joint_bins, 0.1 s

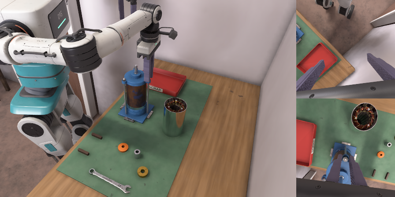R joints 102 29 -93 86 -80 93 79, 503 -129 227, 0 0 -100, -36 -93 0, 22. L joints 135 57 -116 112 -64 94 -100, 392 274 302, 0 0 -100, -50 87 0, 128. Torso joints 386. Base. Camera 484 -860 737, 2 76 -65, 100 -1 2

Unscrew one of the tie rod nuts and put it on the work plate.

129 128 127 128 129 127 169 44 128 128 128 128 128 128 128 255 128 128 128 128
